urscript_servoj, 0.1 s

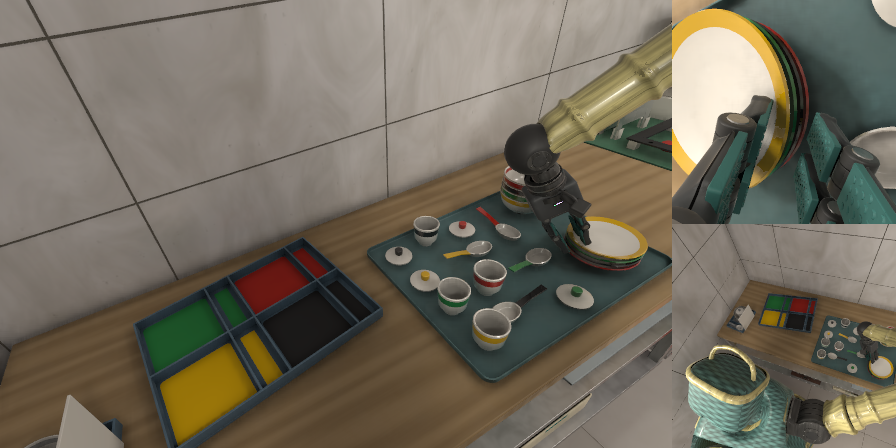R joints 142 56 8 123 -86 -78 86, 487 -516 62, -33 -38 -87, 57 65 -50, 28. Torso joints 673. Base. Camera 299 162 559, 68 -43 -59, -60 -79 -11
servoj([2.4844, 0.9782, 0.1380, 2.1425, -1.4939, -1.3567, 1.5028])
rq_move(192)
set_torso([0.673])
set_base([0.000, 0.000, 0.0000])

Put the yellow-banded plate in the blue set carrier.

servoj([2.4856, 0.9780, 0.1377, 2.1438, -1.4926, -1.3570, 1.5030])
rq_move(255)
